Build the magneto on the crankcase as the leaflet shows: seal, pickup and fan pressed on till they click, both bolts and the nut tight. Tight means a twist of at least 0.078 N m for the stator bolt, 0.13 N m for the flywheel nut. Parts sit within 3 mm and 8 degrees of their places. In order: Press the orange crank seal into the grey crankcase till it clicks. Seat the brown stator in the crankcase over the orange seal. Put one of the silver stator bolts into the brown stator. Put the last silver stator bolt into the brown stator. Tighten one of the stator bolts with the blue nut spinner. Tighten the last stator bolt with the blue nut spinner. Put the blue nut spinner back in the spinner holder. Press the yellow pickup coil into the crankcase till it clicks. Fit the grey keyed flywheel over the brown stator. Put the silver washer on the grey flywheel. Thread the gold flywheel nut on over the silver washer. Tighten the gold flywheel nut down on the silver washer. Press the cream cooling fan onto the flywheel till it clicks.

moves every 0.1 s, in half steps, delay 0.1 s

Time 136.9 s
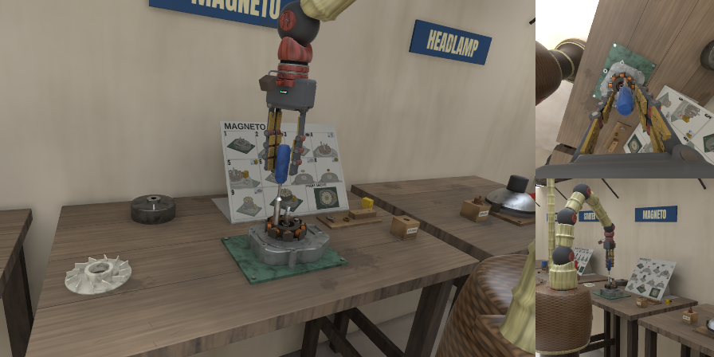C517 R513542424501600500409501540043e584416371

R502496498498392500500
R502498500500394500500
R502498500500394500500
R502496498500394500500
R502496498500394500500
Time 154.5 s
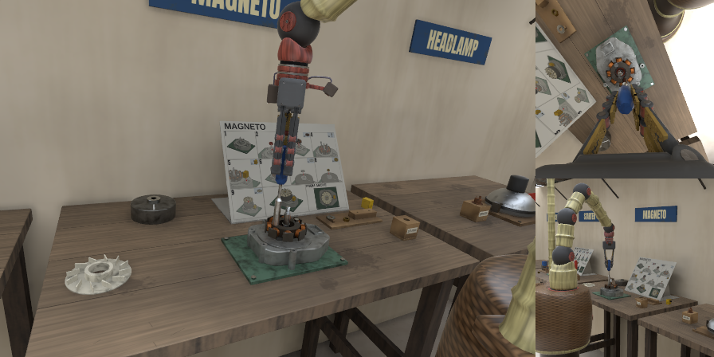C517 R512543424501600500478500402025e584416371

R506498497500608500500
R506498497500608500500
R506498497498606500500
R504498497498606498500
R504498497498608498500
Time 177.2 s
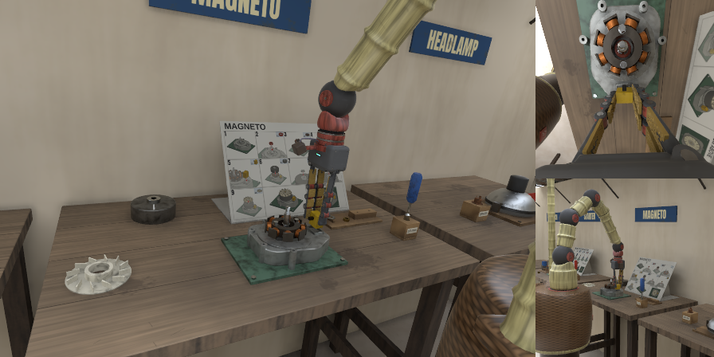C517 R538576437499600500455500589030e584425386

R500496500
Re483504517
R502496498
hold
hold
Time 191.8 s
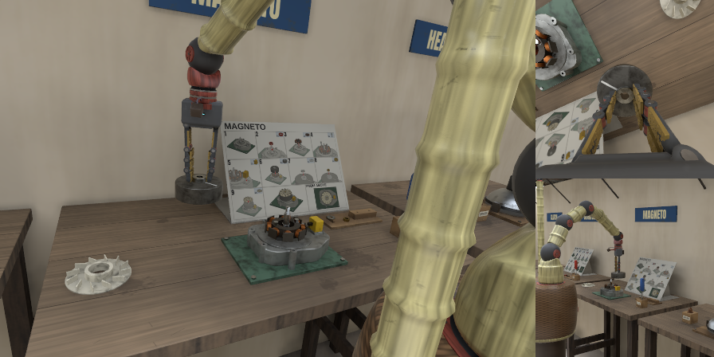C517 R468558447499600501402499483034e531433376

R597464461500446498500
R595466461500448498500
R595466461500450498500
R595466461500452498500
R597464463500454498500
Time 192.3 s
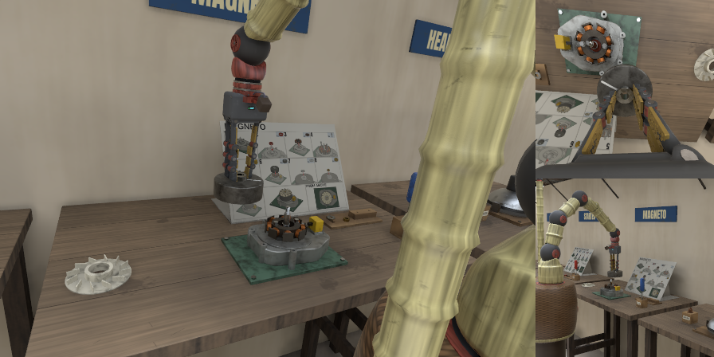C517 R494552436499600501422500437034e547420364

R595464463500458498500
R589470464500462498500
R580480468500468498500
R555500478500478498500
R529516489500486498500
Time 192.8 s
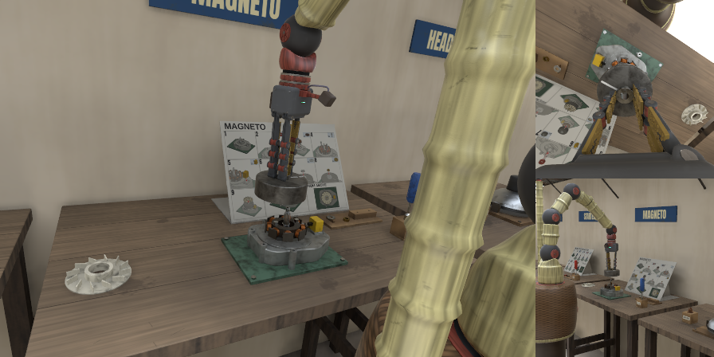C517 R517547427499600501449500414034e560413354

R510514496
R502500500
R502490498500500500500
hold
hold
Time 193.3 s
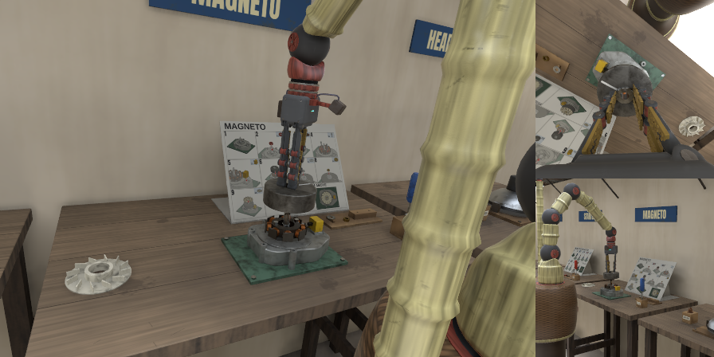C517 R519550426500600500453500412034e559414355

hold
R500494502
hold
hold
hold
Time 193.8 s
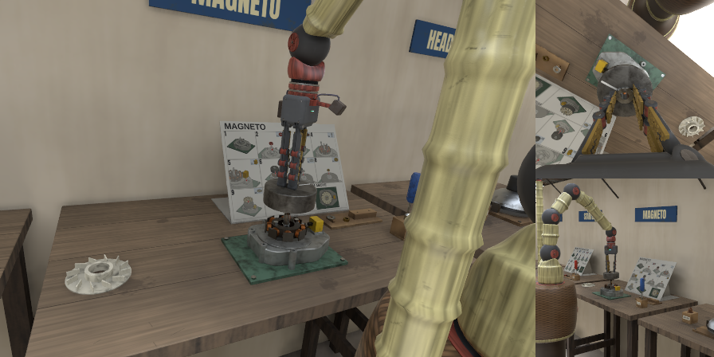C517 R519551427500600500453500412034e559414355

hold
R504500497500506500500
R502512498500510500500
R502526498
R502532498
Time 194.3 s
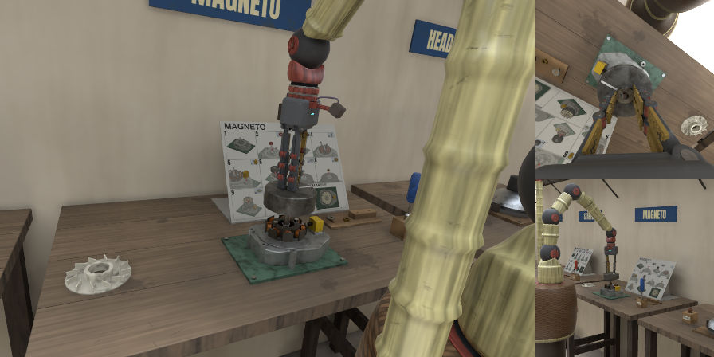C517 R519554427500600500449500414034e558415358

R503530495
R503522495
R502514498
R502510498
R502508498
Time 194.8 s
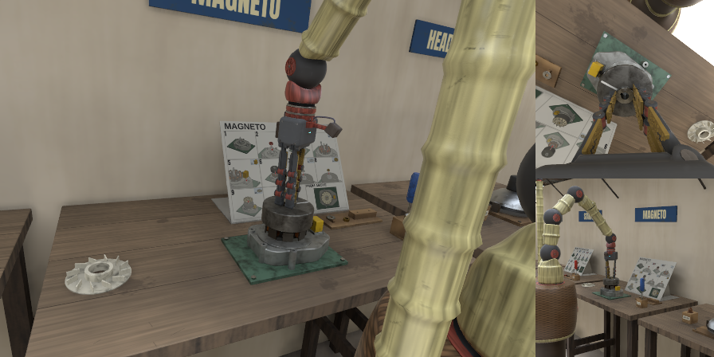C517 R519563426500600500449500414034e555418362

R502506498
R504500497
hold
hold
hold
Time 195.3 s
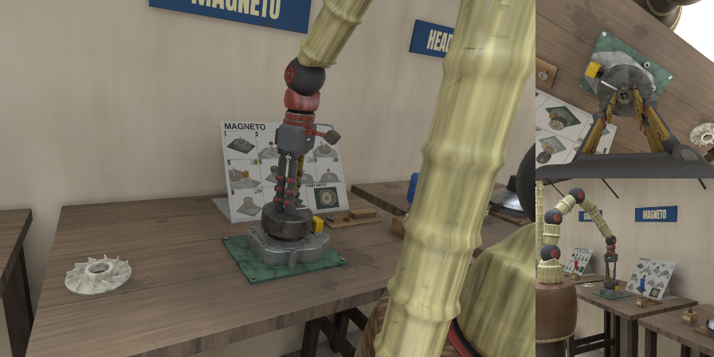C517 R519565427500600500449500414034e555419363

hold
R502500498
R502510498
R502514498
R504510497
R504502497
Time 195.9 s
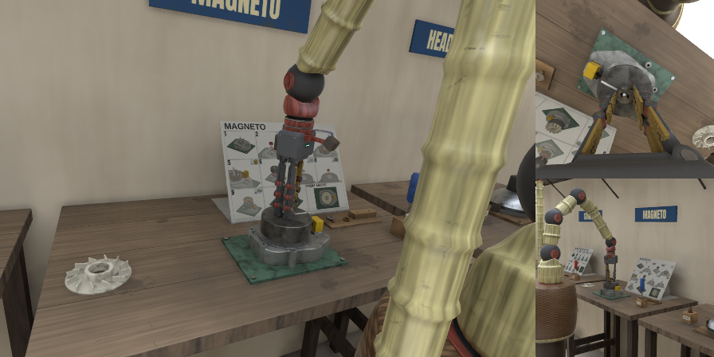C517 R519570427500600501449501414034e553421365

hold
hold
R501498496500500500515
R501496496
hold
hold
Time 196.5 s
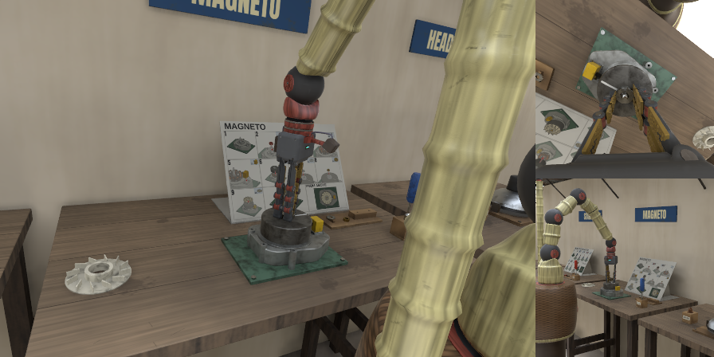C517 R519570427500600500449500414034e553421365

hold
hold
hold
hold
R504478499502502502486
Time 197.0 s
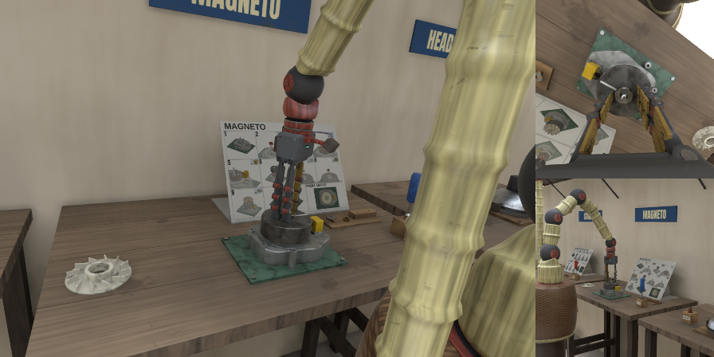C517 R519570426500600500449500414049e553421365

R504460499505502503500
R504450501509504507500
R509452505514506508500
R513458516518508509500
R519468525520508511500
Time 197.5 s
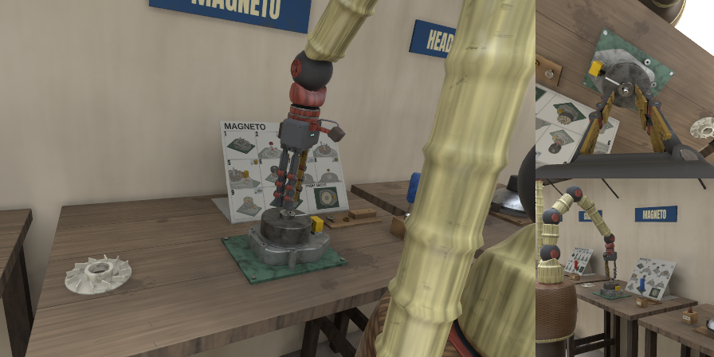C517 R520560428495599509446505416036e560415356

R524482530520508511500
R525494530520508509500
R525502530520508509500
R526506532522510508500
R530510535522512508500
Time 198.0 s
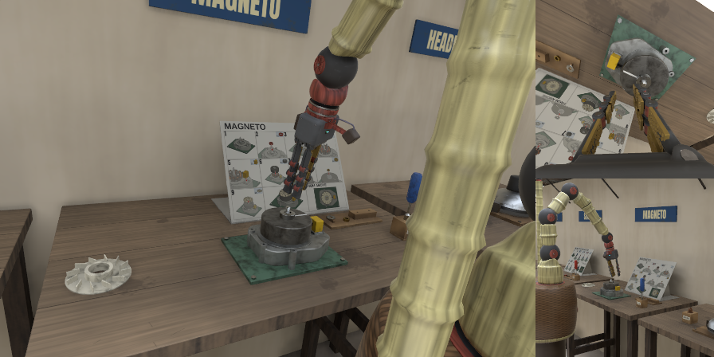C517 R525558436487595528439515423035e564415352

R535514541520512511500
R544518553520516511500
R554524564515520507500
R559528571505524505500
R565532572494524503500
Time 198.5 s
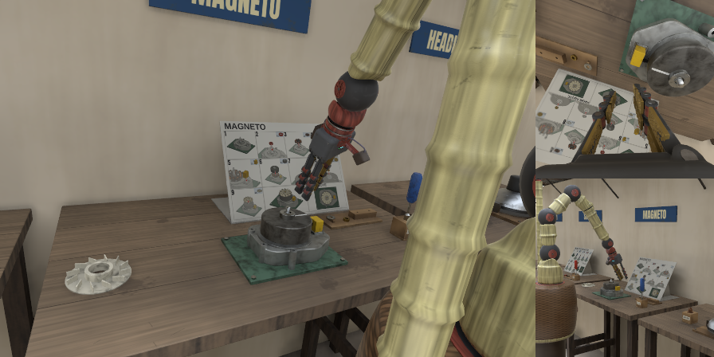C517 R536564451486588545426520436035e566420361

R560526565486522500500
R550520552481518497500
R541514540479514496500
R534514533479512496500
R529512529479510497500
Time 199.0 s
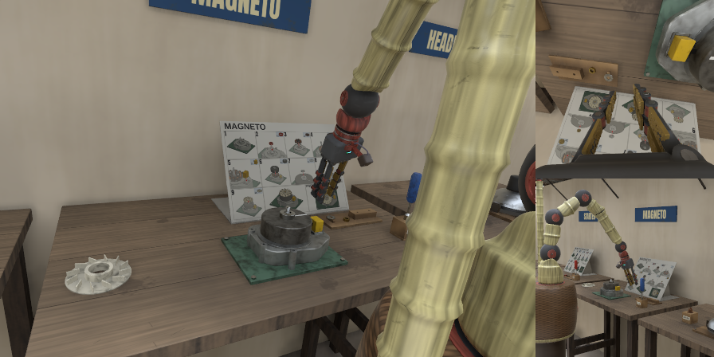C517 R548571466493595532416512447035e567426377

R525512528479508497500
R525512528477508496500
R525514526477508496500
R522520521479508497500
R519524515481506497500
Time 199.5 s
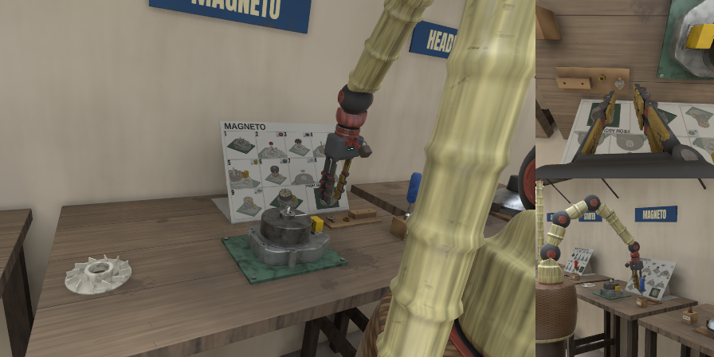C517 R554575473498599513413504451035e568433389

R512526508485504496500
R505522503489504498500
R502512498
Re500510522
R503496495500500500500
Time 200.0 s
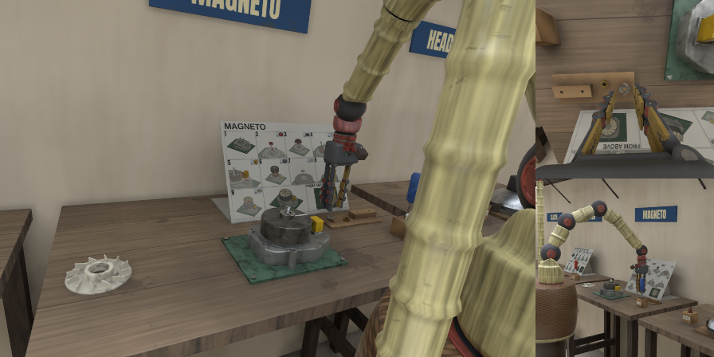C517 R557581476500600500411500455035e568440398

hold
hold
hold
hold
R502512500
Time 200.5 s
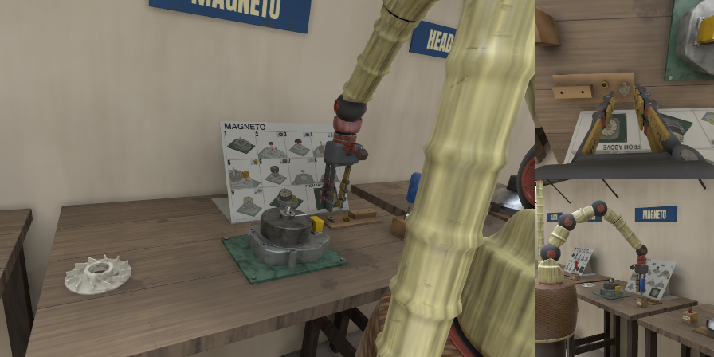C517 R557581476500600500411500455035e568440398

R502528502
R502530502500502500500
R502522502
R502516498
R501514496500500502486
